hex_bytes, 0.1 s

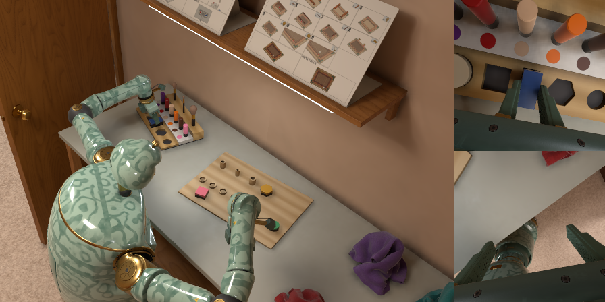R 100 1215 906, 0 100 0, 33 0 -94, 110. L -249 1364 1739, 23 97 13, 47 0 -88, 27. Base. Camera 1413, 3 66 75, 100 -5 0

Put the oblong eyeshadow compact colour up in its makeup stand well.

8008008008008008000007F580281D800800800FF7800800800
